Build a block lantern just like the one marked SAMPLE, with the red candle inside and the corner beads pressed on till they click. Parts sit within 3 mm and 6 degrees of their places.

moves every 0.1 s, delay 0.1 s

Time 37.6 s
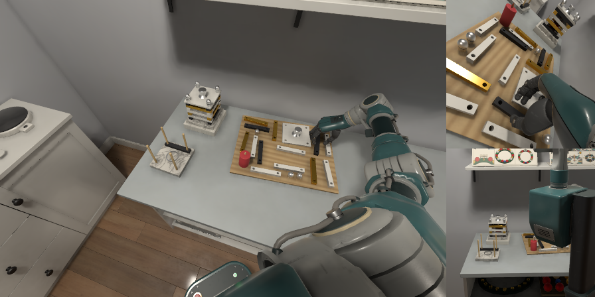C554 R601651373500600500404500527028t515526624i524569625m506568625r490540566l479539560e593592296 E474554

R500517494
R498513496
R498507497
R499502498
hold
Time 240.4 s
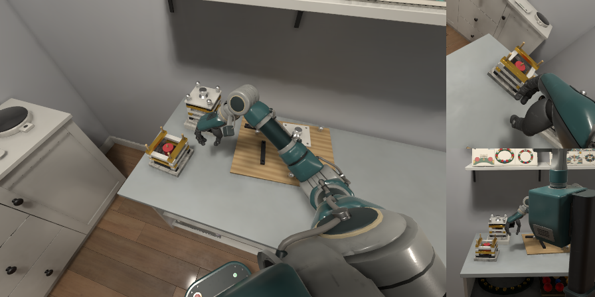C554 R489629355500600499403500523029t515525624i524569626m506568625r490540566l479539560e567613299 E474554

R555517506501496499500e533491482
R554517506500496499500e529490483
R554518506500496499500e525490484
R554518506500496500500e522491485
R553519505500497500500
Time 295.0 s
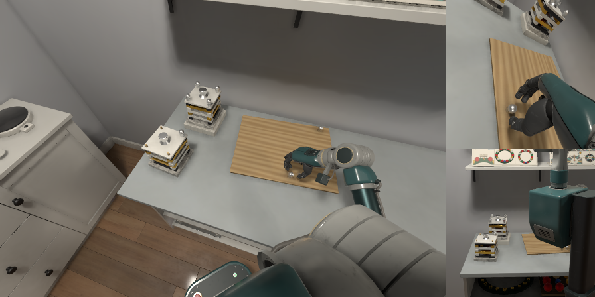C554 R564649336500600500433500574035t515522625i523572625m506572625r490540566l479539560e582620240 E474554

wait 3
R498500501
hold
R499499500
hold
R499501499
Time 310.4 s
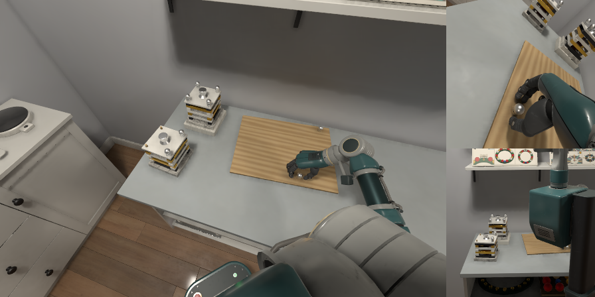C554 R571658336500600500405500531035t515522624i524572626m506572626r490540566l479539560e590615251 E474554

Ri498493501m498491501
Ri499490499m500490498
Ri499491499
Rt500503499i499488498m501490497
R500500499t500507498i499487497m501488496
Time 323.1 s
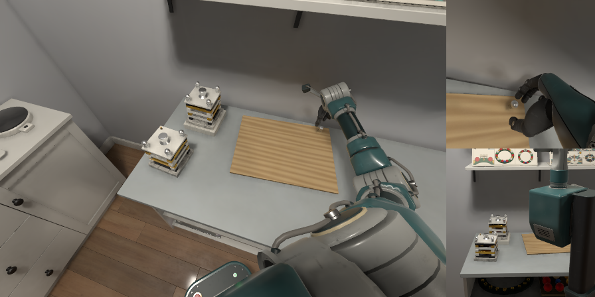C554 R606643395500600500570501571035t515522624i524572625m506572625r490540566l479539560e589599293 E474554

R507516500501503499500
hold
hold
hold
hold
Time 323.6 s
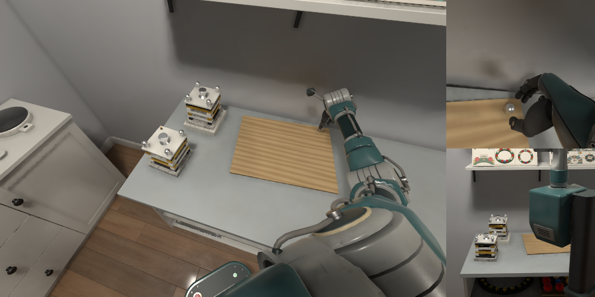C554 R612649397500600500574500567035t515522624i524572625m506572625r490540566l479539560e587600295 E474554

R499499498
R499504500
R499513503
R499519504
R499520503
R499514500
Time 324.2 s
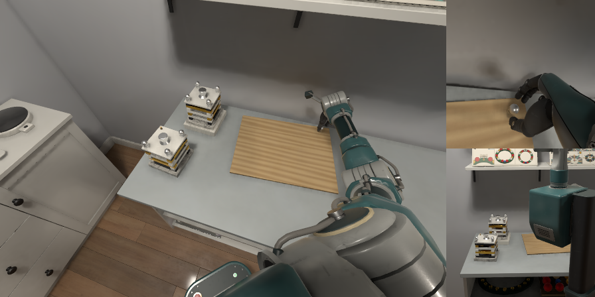C554 R612654398500600500574500567035t515522624i524572625m506572625r490540566l479539560e585601297 E474554

hold
hold
R500499498
hold
hold
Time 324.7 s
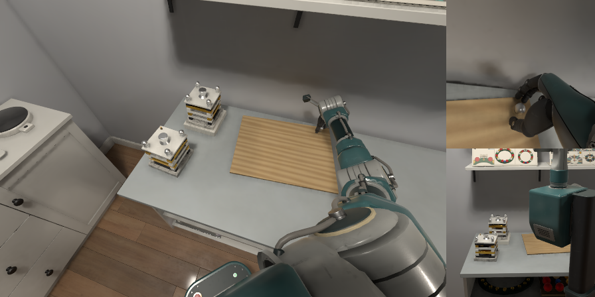C554 R612658399500600500575500567035t515522624i524572625m506572625r490540566l479539560e583602298 E474554

Rt501514500i498493500m498492501
Rt501515501i498493501m498492502
Rt501513500i498493500m498492501
Ri499492500m500490499
Ri499492499m500491498
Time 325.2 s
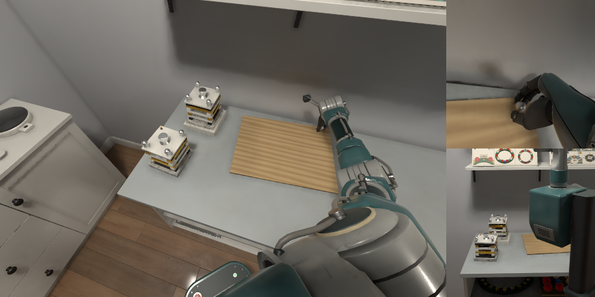C554 R612658399500600500575500567015t516534625i522565626m504564627r490540566l479539560e583602298 E474554

Rt500502499i500492500m501491498
Rt499505498i500492499m501489497
Rt499509497i500491498m501488495
Rt499512496i499489497m500487494
Rt499518495
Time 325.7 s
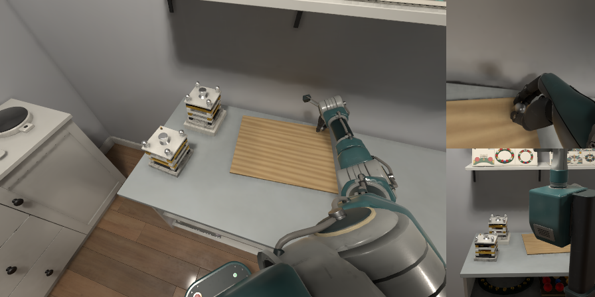C554 R612658399500600500575500567010t517532625i522558626m504556626r490540566l479539560e583602298 E474554

Rt499523493m501490493
hold
hold
Rt496505499m500501500
R499498498t495508498
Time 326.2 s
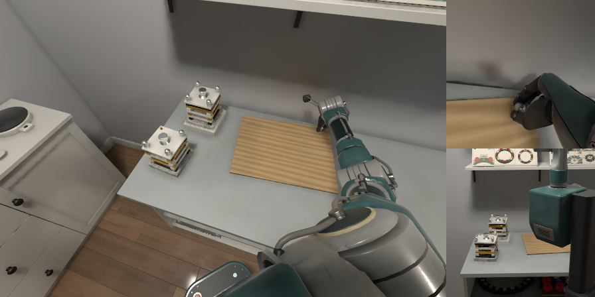C554 R612658399500600500575500567008t517533625i521558627m504556625r490540566l479539560e583602298 E474554

Rt496511497m500499500
Rt499516495m500496499
Rt502519494m501493499
Rt504522492m501489497
hold
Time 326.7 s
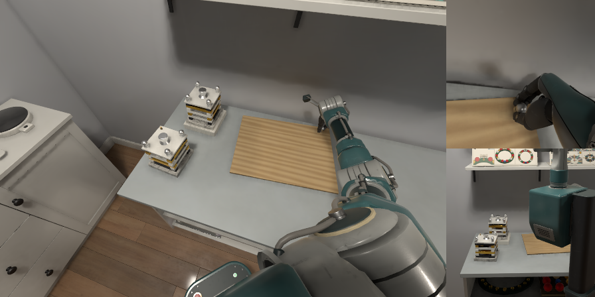C554 R612658398500600500575500567009t511534625i521556626m503560627r490540566l479539560e583602298 E474554

R498491498500499500500
R496477498t500503500
R486468497500496500500t501505499
R470466495500490500500t502508499
R456473492500485500500t503515496m501492497e511500488
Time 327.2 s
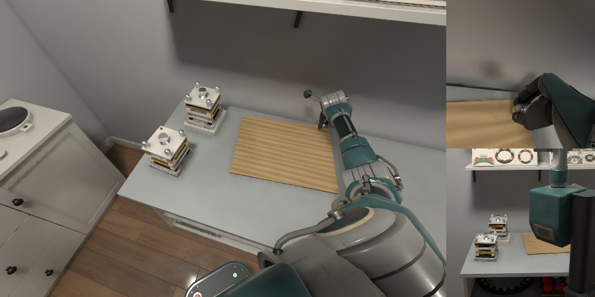C554 R610651398500600500573500569010t513531626i521555626m504557627r490540566l479539560e585601296 E474554

R448481492500483501500t504521494i499494498m501493497e508501489
R445487492500482501500t504526491m500494497e504502493
R444488492499482501500
R444489491499482501500
R443489491500482501500
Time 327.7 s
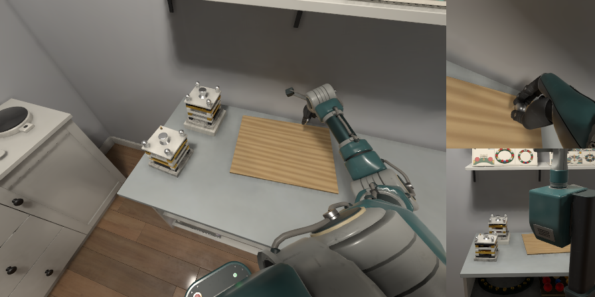C554 R584641395501600500550499587008t516535625i521559627m503557628r490540566l479539560e589602291 E474554

R443488492500481501500
R443488492500481501500
R444488492500482501500
R444489491500482501500
R444488492500481501500
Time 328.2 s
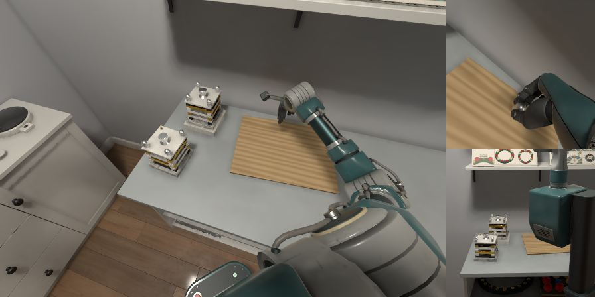C554 R556635391501600500519500598008t517536625i521559627m503558628r490540566l479539560e586604292 E474554

R444489491500481501500
R444490491500482501500
R444490491500482500500
R443490492500481500500
R444490492500481501500
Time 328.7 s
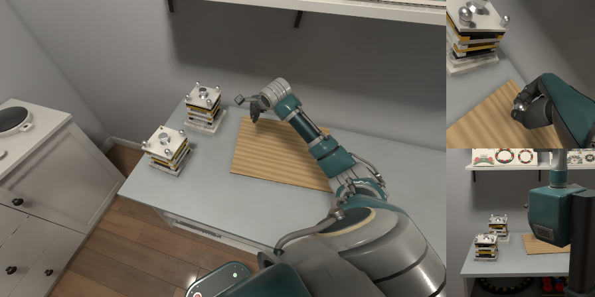C554 R527630387500600500486500599008t517536625i521559627m503558628r490540566l479539560e579606298 E474554

R444490491500482501500
R444490491500482501500
R443491491500482500500
R443492491500482500500
R444492490500481501500
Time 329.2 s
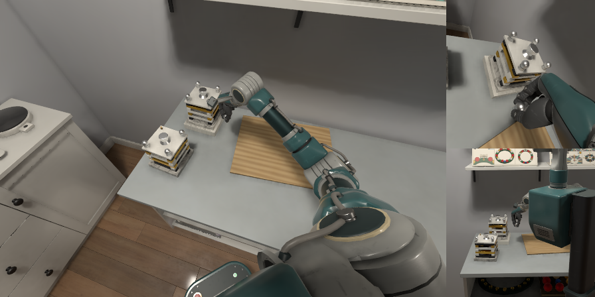C554 R499626383500600500455500589008t517536625i521559627m503558628r490540566l479539560e565607307 E474554

R444492490500481501500
R444491491500482501500
R444492491500482500500
R444492491500481500500
R444492490500481500500
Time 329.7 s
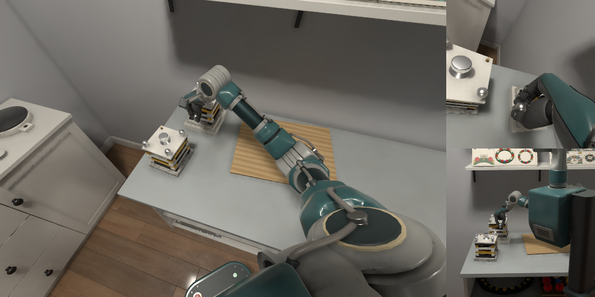C554 R470622379500600500428500570008t517536625i521559627m503558628r490540566l479539560e547606315 E474554

R444492490500482501500
R445492491500483501500
R453497492500485501500
R466505493501488500500
R481509495501493500500
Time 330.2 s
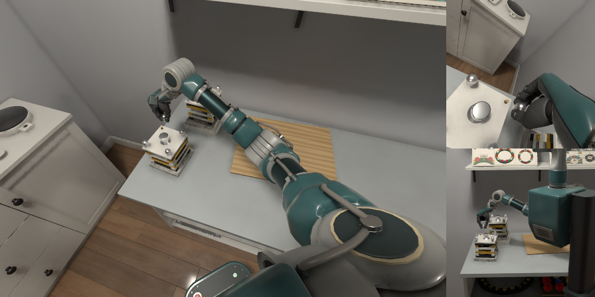C554 R443619375500600499410500543008t517536625i521559627m503558628r490540566l479539560e527600321 E474554

hold
hold
hold
hold
R500505499
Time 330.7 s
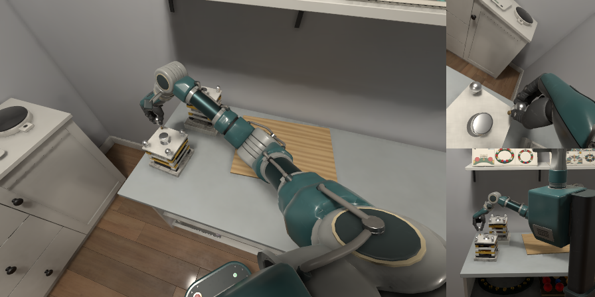C554 R438621374500600500407500538008t517536625i521559627m503558628r490540566l479539560e523599320 E474554

R501511500
R502513500
R501511500
R500508499
R500506498
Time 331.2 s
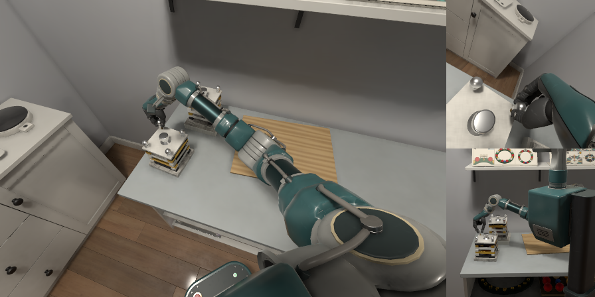C554 R438626375500600500407500538008t517536625i521559627m503558628r490540566l479539560e524601319 E474554

R500504498
R500503498
hold
hold
hold
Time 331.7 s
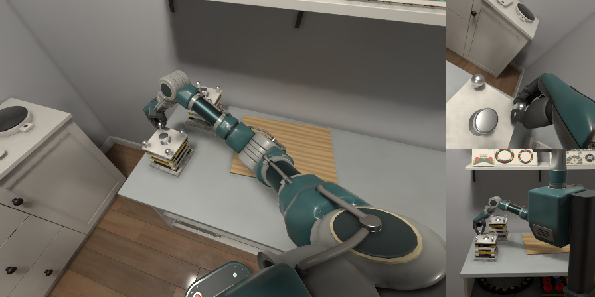C554 R438628375500600500408500538008t517536625i521560627m503557628r490540566l479539560e524602319 E474554

hold
R500500499
R500501499
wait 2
R500500498
hold
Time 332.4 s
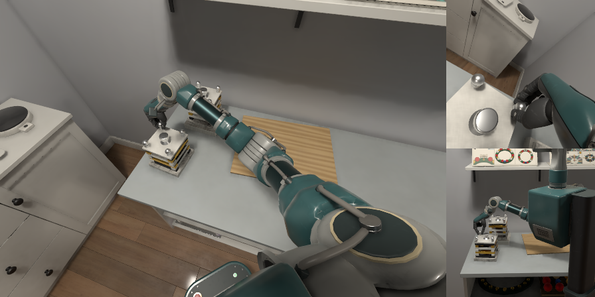C554 R438629375500600500407500538008t517536625i521560627m503557627r490540566l479539560e524602319 E474554

R500500497
R501500497
R502500498
R502500499
R501500500
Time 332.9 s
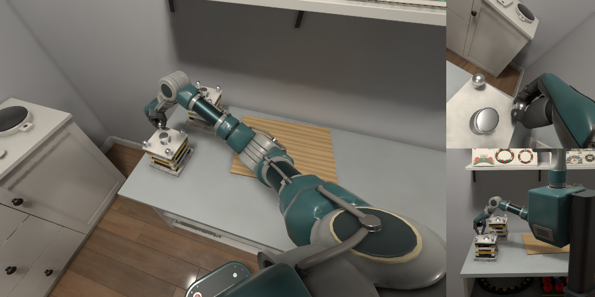C554 R439628375500600500407500538008t517537625i521560627m503558628r490540566l479539560e524602319 E474554

hold
R500500500
R499500500
R498500499
hold
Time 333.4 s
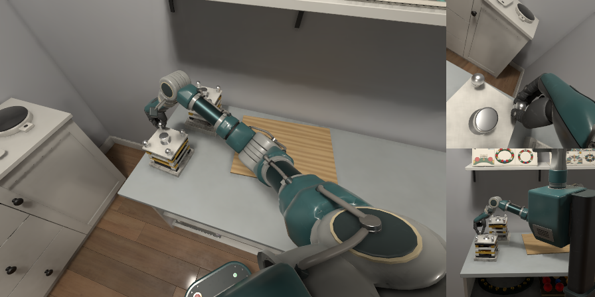C554 R439628375500600500407500538007t518537625i521560627m503558627r490540566l479539560e524602319 E474554

R498500498t495500500
R499500497t494500500
R500500497t493500499
R502500498t495506497i499492498
Rt497511495i499494498
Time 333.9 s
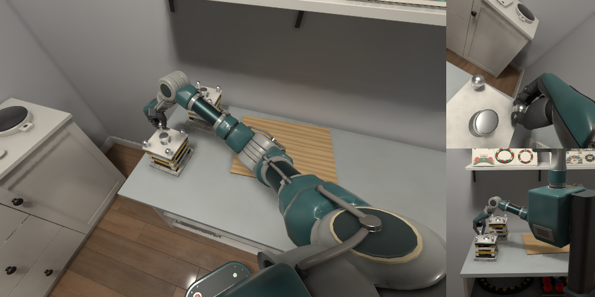C554 R438629375500600500407500538010t514531626i521556626m503556627r490540566l479539560e524602319 E474554

Rt499516494i500495498
R502500499
Rt499506500
Rt500508500
Rt501510500
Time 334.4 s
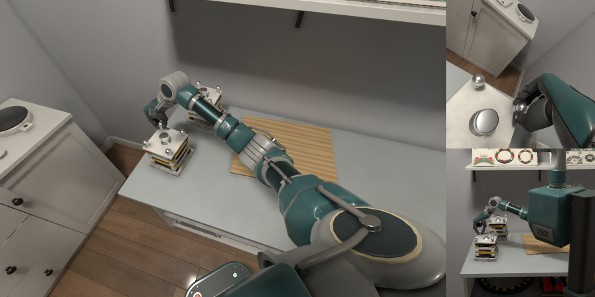C554 R439629375500600500407500538009t513534624i521558627m503558627r490540566l479539560e524602319 E474554

Rt502514498
Rt502518496
R500502499t502520493
hold
R500503499
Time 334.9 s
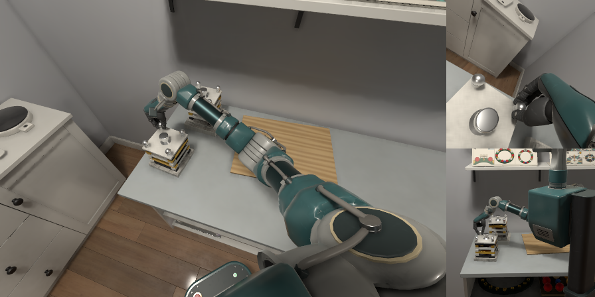C554 R439629375500600500407500538008t515535626i522559627m503558627r490540566l479539560e524602319 E474554

hold
Rt497501498
Rt497501497
Rt497503496
Rt498508495i499494498
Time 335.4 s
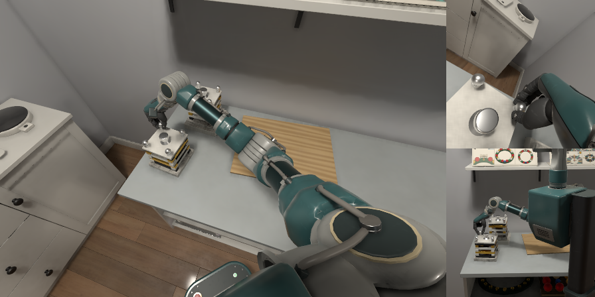C554 R438629375500600500407500538009t515533625i521558626m503556627r490540566l479539560e524602319 E474554

R501501498t498512496m501495498
R500500498t499515497i500496499
hold
R500500498
hold
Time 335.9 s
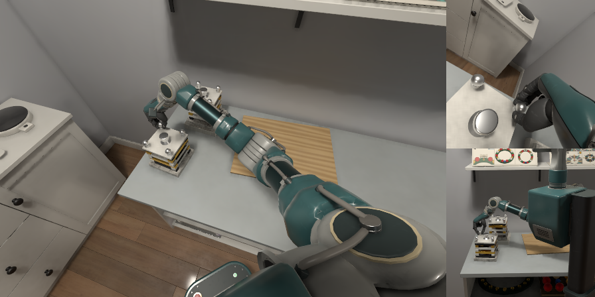C554 R438629375500600500408500538008t514534624i522558627m504557627r490540566l479539560e524602319 E474554

R500501498
R500500499
hold
hold
R499501499
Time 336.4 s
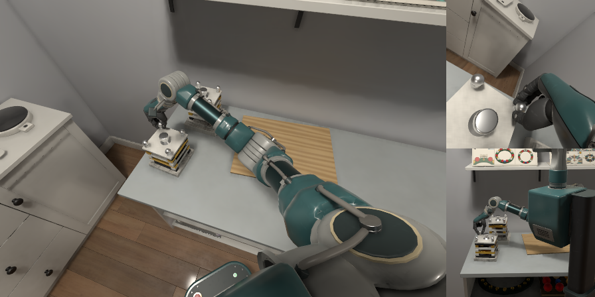C554 R438629375500600500408500538008t514534624i522558627m504557627r490540566l479539560e523602319 E474554

hold
R499500498
hold
hold
R500500499
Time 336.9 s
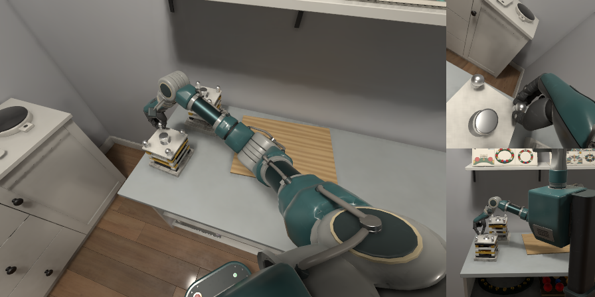C554 R438629375500600500408500538008t514534624i522558627m504557627r490540566l479539560e523602319 E474554

hold
hold
R500493499
R499485499500501500500
R499481499
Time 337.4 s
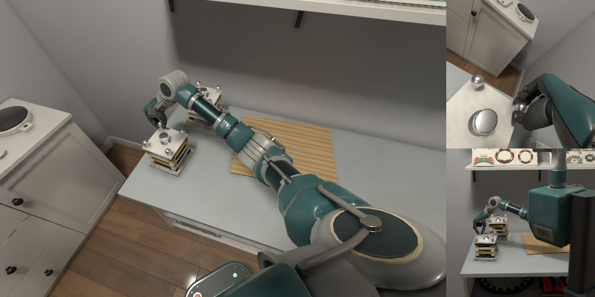C554 R438627375500600500408500538008t514535624i522558627m504558627r490540566l479539560e523602319 E474554

R499483497500501500500
R500489498
hold
hold
hold
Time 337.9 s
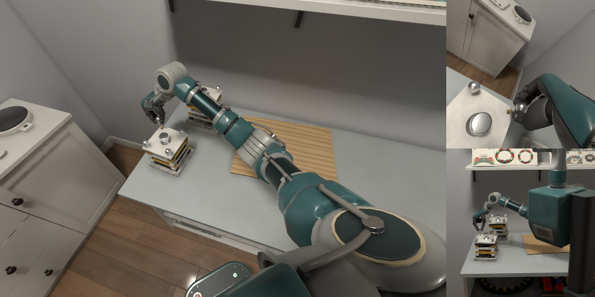C554 R438622375500600500408500539008t514535624i522558627m504558627r490540566l479539560e523599320 E474554

R499505498
R500510498
R500512498
R500510499
R499508498
R500506498
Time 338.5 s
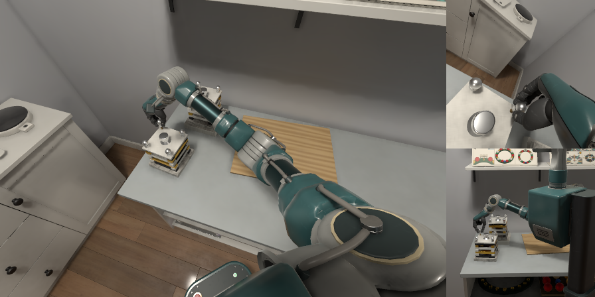C554 R438626375500600500408500539008t514535624i522558627m504558627r490540566l479539560e523601319 E474554

R500504498
R500503499
hold
hold
hold
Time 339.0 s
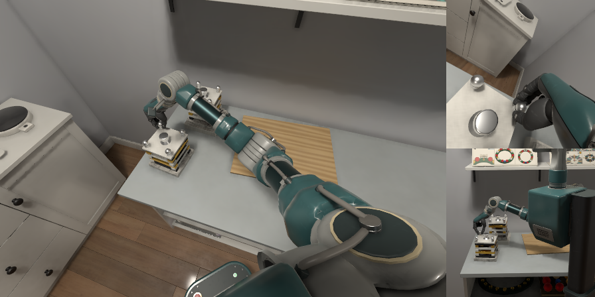C554 R438628375500600500408500539008t514535624i522558627m504558627r490540566l479539560e523602319 E474554

R500501499t500506498i500497499m500496498
R500502498t499500500i500499500m500499500
Rt500499500i500501500m500501500
Rt500499500i499502500m500502500
Rt500498500i499503500m500503500
R499499499t500498500i499504500m500503500
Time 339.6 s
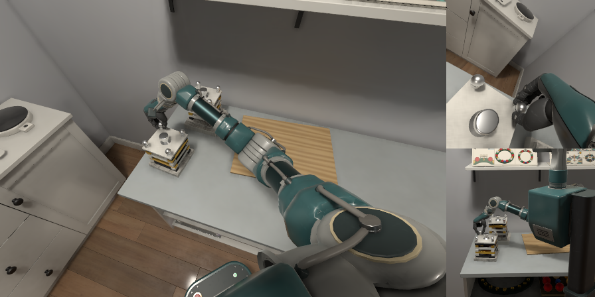C554 R438629375500600500408500539012t514532625i522559627m503559628r490540566l479539560e524602319 E474554

R499495499t500492500i500511499m501510499
R499490499t501488499i501513498m501512498
R498485500t501491500i502509499m502510499
R495482501t501496500m502504499
R490484503i501500500
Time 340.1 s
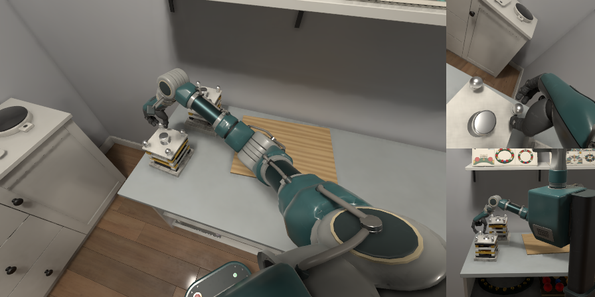C554 R438626375500600500408500539035t514522624i522572625m505571626r490540566l479539560e523601319 E474554

R486487505
R487494505
R490499503
R496504501
R499504499
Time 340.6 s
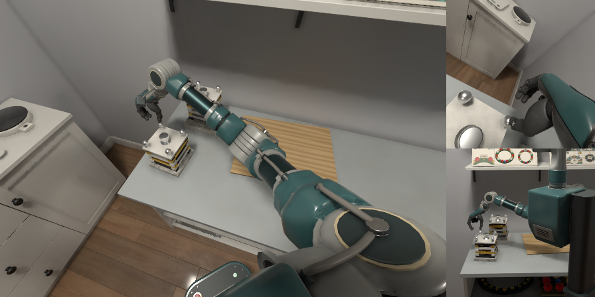C554 R433621378500600500408500539036t515521625i523572625m506572625r490540566l479539560e517596321 E474554

R500506498
R500507498
R499510498
R500512498
R500513499t501501500
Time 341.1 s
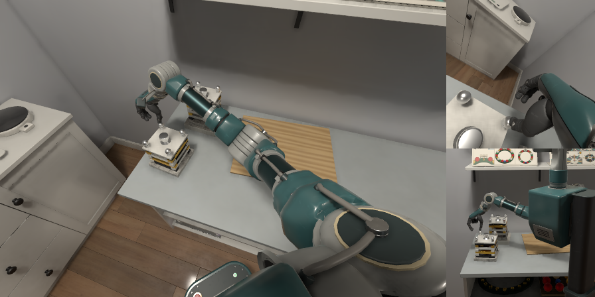C554 R432622379500600500408500539036t514521624i523572625m506572625r490540566l479539560e516597322 E474554

hold
Rt502501500
hold
R501509498t502498501i501503500m500504500
R504497497t502492501i501509500m500509500
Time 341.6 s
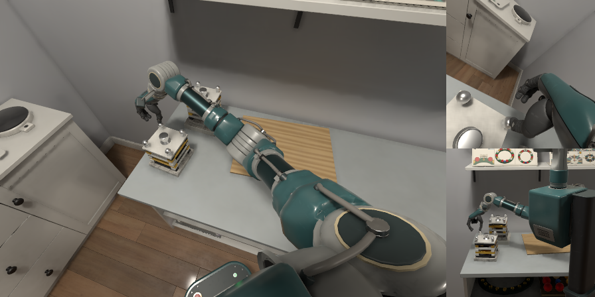C554 R432623379500600500408501539037t515521624i523572625m506572625r490540566l479539560e515596322 E474554

R509482494t502484501i500514500m500514500
R522469487t501482500i500514500m500514500
R535465479t499490500
R545471474
R547475474
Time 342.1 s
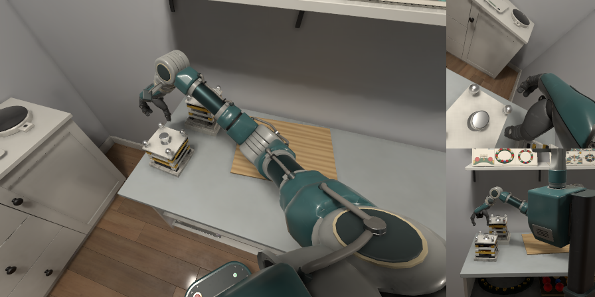C554 R443612372500600501408500539071t516503625i524589625m506589626r490540566l479539560e525598322 E474554

R547479474499500500500
R548480473
R548481473
R547482474
R540486477498500500500
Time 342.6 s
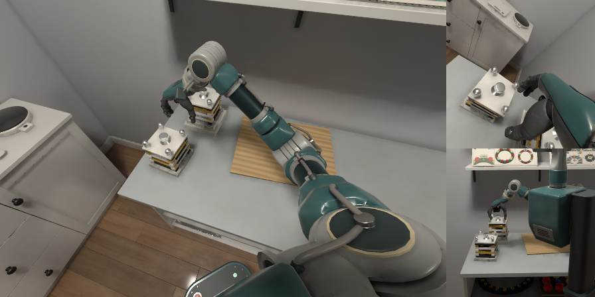C554 R467602359500600501408499539071t515503625i524589625m506589626r490540566l479539560e546601319 E474554

R531489482
R517494490
hold
hold
R499499498
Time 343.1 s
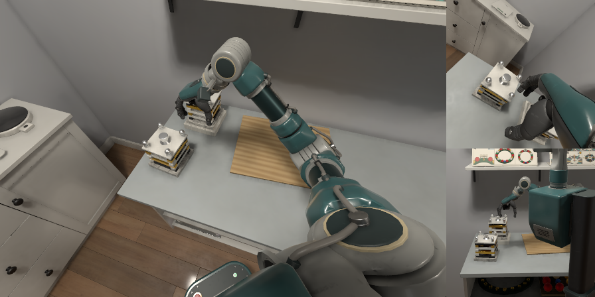C554 R478598353500600500408500539071t515503625i524589625m506589626r490540566l479539560e558601316 E474554

R500499498
hold
hold
hold
hold
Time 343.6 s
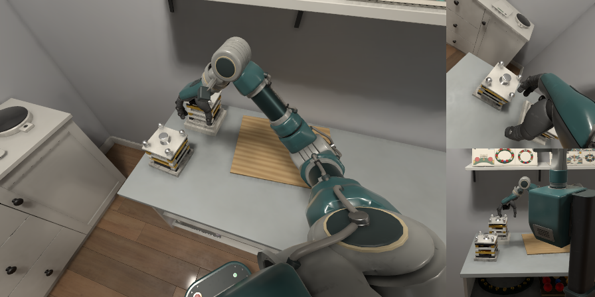C554 R478598353500600499408500539071t515503625i524589625m506589626r490540566l479539560e558601316 E474554

hold
hold
hold
hold
